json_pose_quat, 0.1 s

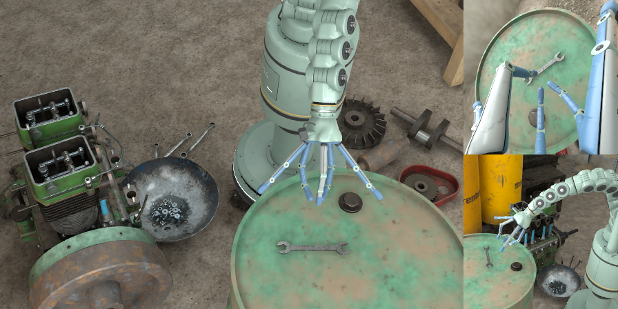R 304 616 972, 27 62 -74, -30 -68 -67, 31, tips 0 -21 191, 138 -45 166, 13 18 191, -13 18 191, -136 -44 168. Camera 847 1316 2221, -25 -56 -79, -93 37 3
{"arm": {"position": [0.304, 0.616, 0.972], "rotation": [0.353, -0.913, 0.191, -0.075], "gripper": 0.031, "thumb": [0.000, -0.021, 0.191], "index": [0.138, -0.045, 0.166], "middle": [0.013, 0.018, 0.191], "ring": [-0.013, 0.018, 0.191], "little": [-0.136, -0.044, 0.168]}}

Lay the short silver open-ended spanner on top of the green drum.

{"done": true}
